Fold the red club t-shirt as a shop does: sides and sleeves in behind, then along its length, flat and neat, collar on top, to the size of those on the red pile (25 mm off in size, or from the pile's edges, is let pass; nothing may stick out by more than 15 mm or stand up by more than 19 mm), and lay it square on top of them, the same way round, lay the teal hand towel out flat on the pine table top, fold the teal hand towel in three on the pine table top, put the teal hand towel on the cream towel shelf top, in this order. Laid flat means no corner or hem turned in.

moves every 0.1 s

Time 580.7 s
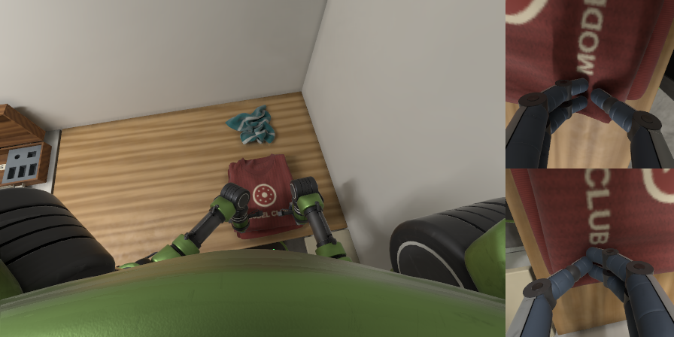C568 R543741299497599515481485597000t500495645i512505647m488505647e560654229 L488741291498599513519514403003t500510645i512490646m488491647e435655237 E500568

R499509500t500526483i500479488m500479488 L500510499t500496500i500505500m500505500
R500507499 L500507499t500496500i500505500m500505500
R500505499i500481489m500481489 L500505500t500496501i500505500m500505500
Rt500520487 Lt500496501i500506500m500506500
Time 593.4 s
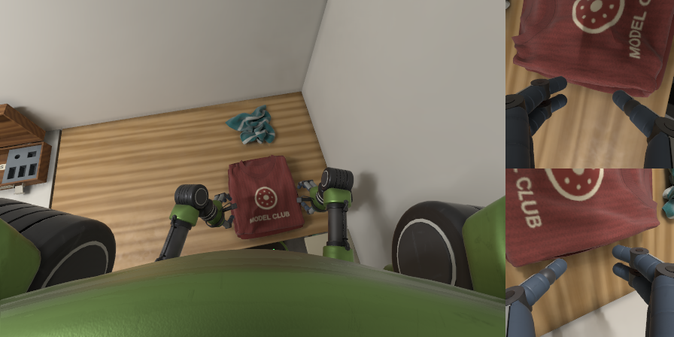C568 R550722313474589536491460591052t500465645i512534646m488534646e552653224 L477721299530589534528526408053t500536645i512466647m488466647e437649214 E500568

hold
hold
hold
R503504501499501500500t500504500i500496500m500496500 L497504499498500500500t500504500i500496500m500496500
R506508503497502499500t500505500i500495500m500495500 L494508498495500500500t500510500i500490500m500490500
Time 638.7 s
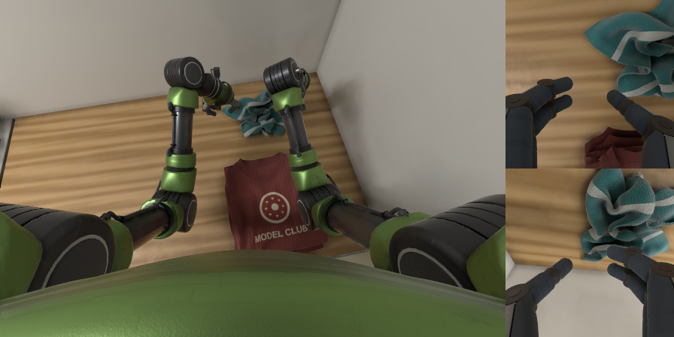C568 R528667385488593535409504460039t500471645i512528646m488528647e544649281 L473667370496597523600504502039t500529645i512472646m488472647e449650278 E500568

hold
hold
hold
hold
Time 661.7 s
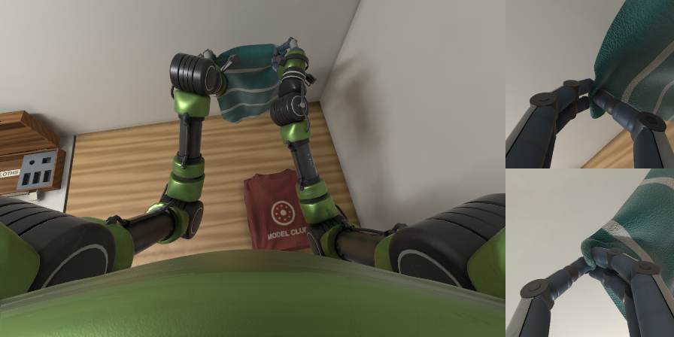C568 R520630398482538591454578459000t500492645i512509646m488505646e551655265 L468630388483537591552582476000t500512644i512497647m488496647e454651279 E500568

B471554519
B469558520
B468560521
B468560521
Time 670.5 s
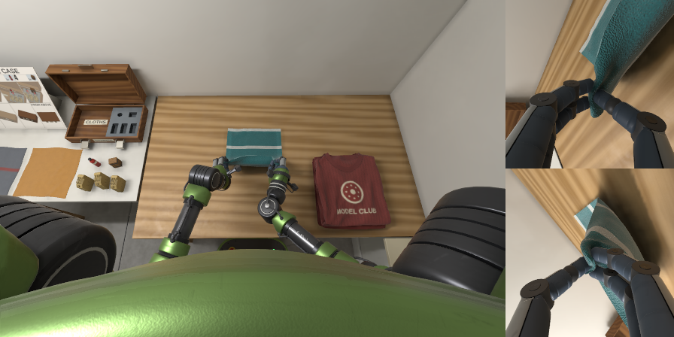C568 R523715344499563577450567445000t500493645i512509646m488505646e570654236 L471715343499564577542570442000t500512644i512497647m488496647e438654229 E500568

L500506493499500500500
R501502497
hold
hold
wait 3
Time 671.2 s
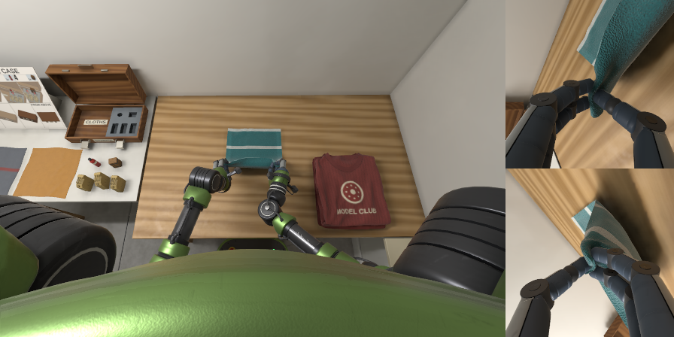C568 R523716342499564577450566444000t500493645i512509646m488505646e570654236 L471716342500564577542570442000t500512644i512497647m488496647e438654228 E500568

hold
R501504495 L499504495
R501508490499500500500 L499509491
R501515484 L500515484499500500500
R500519480498500500500 L500519479498500500500
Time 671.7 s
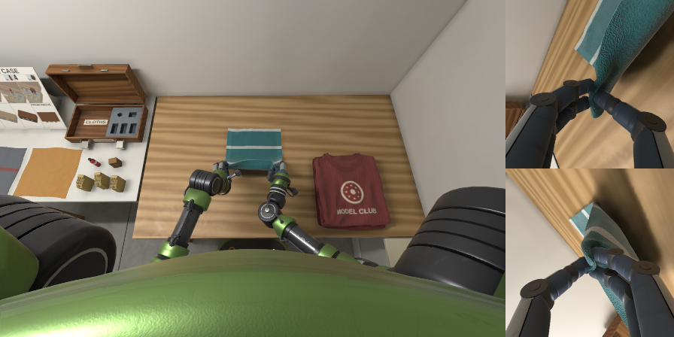C568 R523718340499564577450566444000t500493645i512509646m488505646e571654236 L471718340500564577542570442000t500512644i512497647m488496647e437653227 E500568

R501522477 L500522476
R501522476498500499500 L500523475498500500500
R501523475497500499500 L500523476498500500500
R501523476 L500524476497499500500
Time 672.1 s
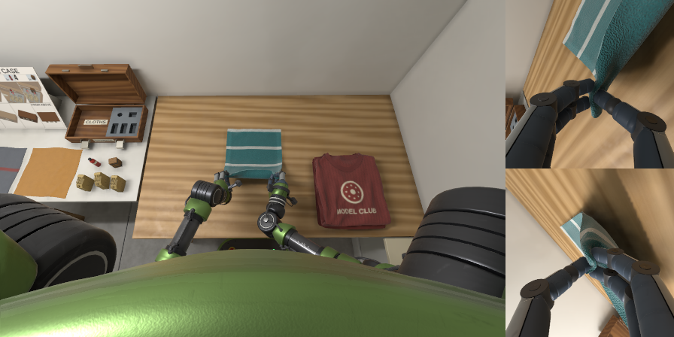C568 R523726332499566575450565443000t500493645i512509646m488505646e573654238 L471726332500566575542568440000t500512644i512497647m488496647e435652223 E500568

R501523476497500500500 L500524476497499500500
R502523476497500500500 L500524476497500500500
R502524476496500500500 L500523476497500500500
R502524476496500500500 L500524475496500500500
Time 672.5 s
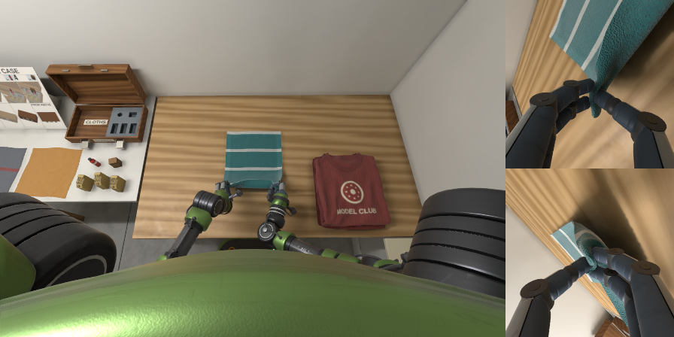C568 R524734324499568573450563441000t500493645i512509646m488505646e574654240 L471734324499568573542566438000t500512644i512497647m488496647e432651221 E500568

R501524476496500500500 L500524476496500500500
R501524477495500499500 L500525477495500500500
R501524477495500499500 L500525477495500500500
R502523477495500500500 L501524476495500500500
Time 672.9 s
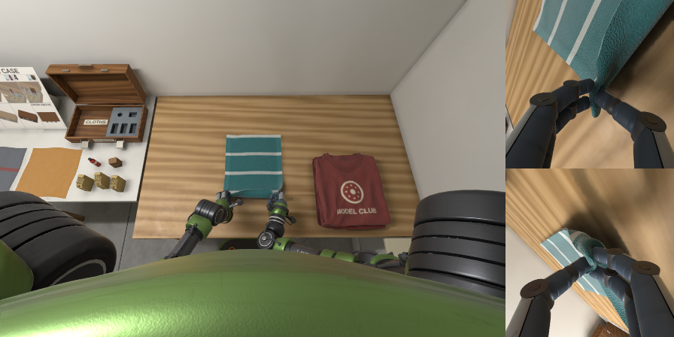C568 R524743316499572570450560438000t500493645i512509646m488505646e574654244 L471743316499572570542563435000t500512644i512497647m488496647e430651221 E500568

R502521474496500500500 L501521474
R502519473 L501518473497500500500
R501514475 L500514475
R501509481 L500510480
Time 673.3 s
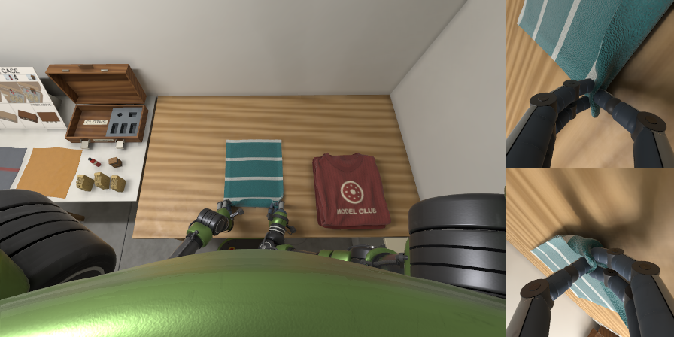C568 R524749307499573568450559436000t500493645i512509646m488505646e572655247 L472749307499574567542561433000t500512644i512497647m488496647e426650221 E500568

R501504488 L500505487
hold
hold
hold
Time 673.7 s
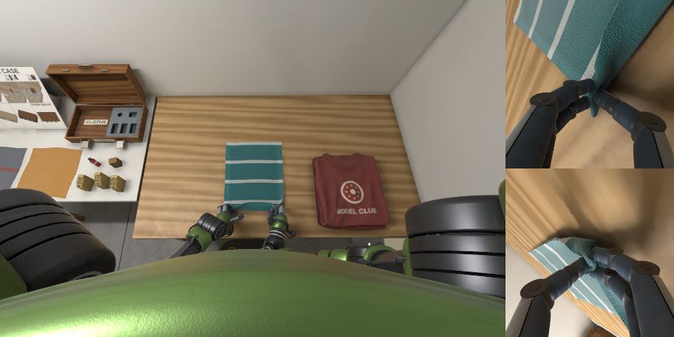C568 R524751305499574568450558436000t500493645i512509646m488505646e572655249 L472750304499574567542561433000t500512644i512497647m488496647e424649221 E500568

R500500499495501500500t500527483m500478488 L501501498496500500500i500524486
R499500497492501501500t500518489i500487493m500487492 L502502497492500500500t500481491i500514491m500513492
R498500496489502501500t500500498i500501498m500503498 L503502496490501501500t500497498i500496497m500496498
R498500496489501501500t500486501i500511500m500514500 L504501495489502501500t500508501i500483499m500485500
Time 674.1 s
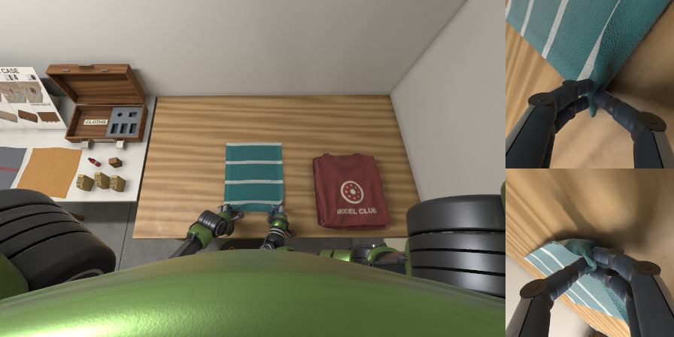C568 R524751304499579562449553432000t500493644i512510646m488506646e575654248 L473751304500579561542556428001t500512644i512495647m488493646e426650221 E500568

R497500495488501501500t500484502i500512501m500516501 L503501494489502501500t500511502i500482500m500484500
R498500494488501501500t500484502i500511501m500515501 L502501494488502501500t500512502i500484500m500486500
R497499493488502501500t500494501i500505501m500508501 L501501493488502501500t500505501i500493501m500494500
R499500491488502501500t500499500i500501500m500502500 L501501491488502502500t500501500i500499500m500499500
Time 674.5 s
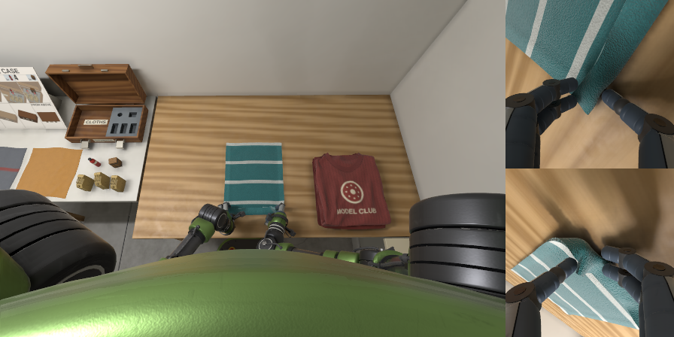C568 R523751302500587549447542426029t500476646i512522647m488522646e577654245 L473752301500587550539546420029t500523646i512478646m488477646e429651223 E500568

R499500488488501501500m500499500 L500500488488503502500t500498499i500500501
R501501486488501500500 L499500486487503502500t500493498i500504499m500504499
R501501485488501500500t500501500i500499500 L498500485488504502500t500489497i500508498m500508498
R502501485489502500500 L497500484489504501500t500501501i500501500m500500501
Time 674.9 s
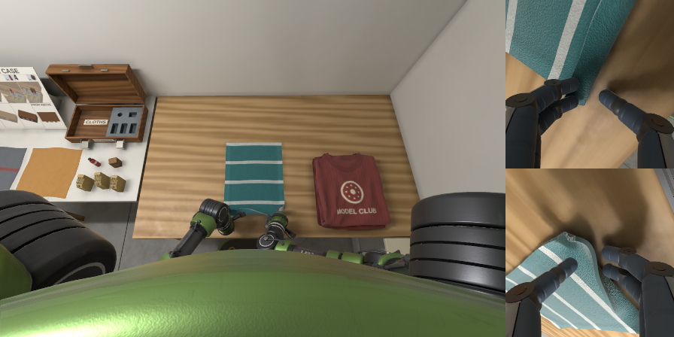C568 R523751297500593536446530421027t500477646i512522647m488522646e580653243 L473752296500593536535534413019t500517644i512481646m488481645e431652225 E500568

R503500486490502501500 L497499485490504501500i500498501
R502500487492502501500 L497499486491504501500m500496501
R502500487493503501500 L498499487492505502500
R502500487493503501500 L498499487493505502500
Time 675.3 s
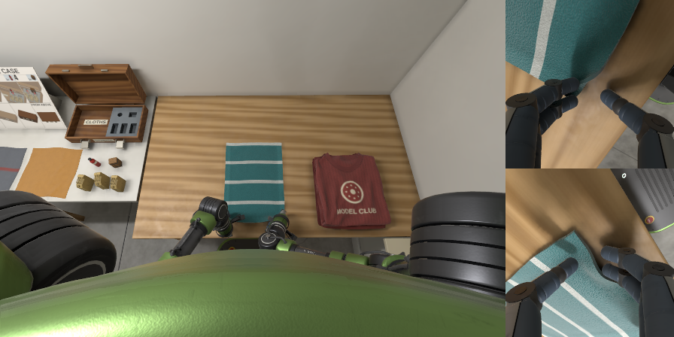C568 R524752292500597526444521420027t500478646i512521647m488522646e582652243 L472752291500597525530524408025t500521646i512479647m488479647e432652226 E500568

R502500488494504501500 L498499487494505501500t500501500
R502499488495505501500 L497499487495504501500
R502499488496506501500 L497500487496505501500
R502499488497506501500 L497500488497505501500
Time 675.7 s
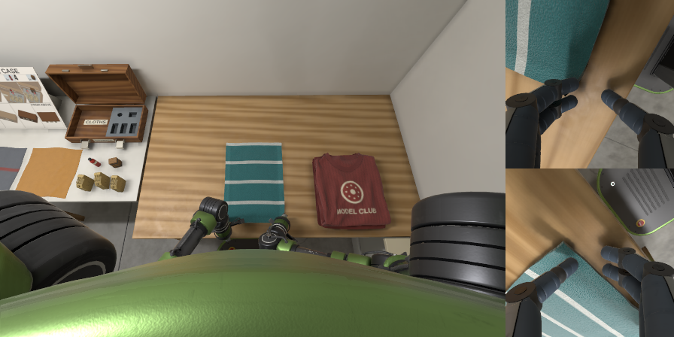C568 R525752287500598519439515422027t500478646i512521647m488522646e583652242 L471752286500598519524519405026t500522646i512479647m488479646e432652225 E500568

R502500492 L498500491
hold
R500500499499500500500
hold
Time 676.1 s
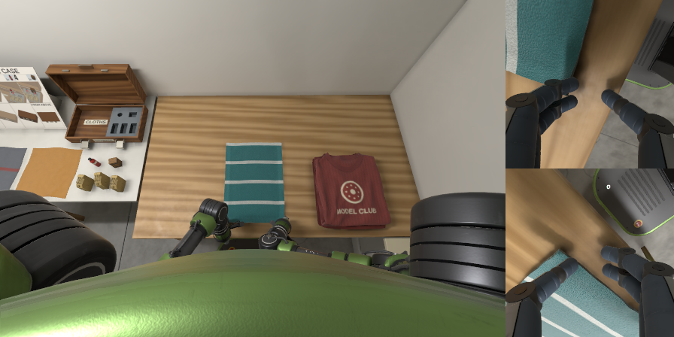C568 R526752285500598518436514424027t500478646i512521647m488522646e583652243 L471752284500598518521517404026t500522646i512479647m488479646e431652225 E500568

hold
R500497499500504501500t500497500i500503500m500503500 L500498499t500503500i500496500m500497500
R501495499500508501500 L500495499500501500500
R503491498501514502500i500503500 L500491498500502501500
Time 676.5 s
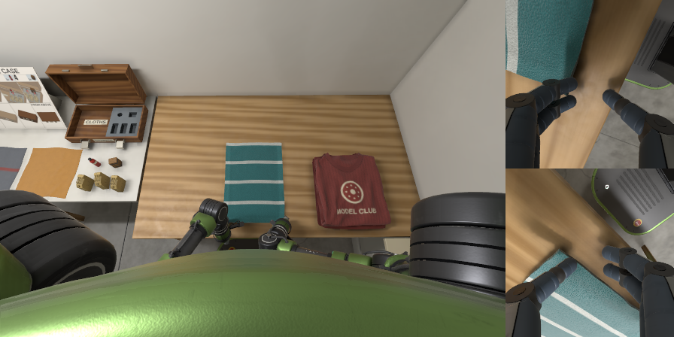C568 R526751285500599517433513427030t500476646i512523647m488523646e583652242 L471751284500598518521517404031t500524646i512477647m488477646e431652225 E500568

R503489497501518503500 L500489498501503501500
R503487497501521504500 L500488498
R503488497500522504500 L500488498501503500500
R503488497500522504500 L500488499
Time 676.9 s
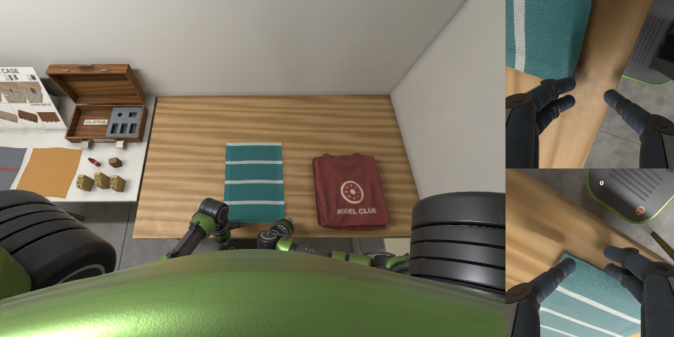C568 R527747284500598518417510445033t500475646i512524647m488525646e584651242 L471747284500598518518518403033t500525646i512475647m488476646e429651223 E500568

R503489498500522504500 L500489498500503500500
R503490498501521504500 L500491499
R503492499501521504500 L500492499501502501500
R502494499501521504500 L500493500501502501500
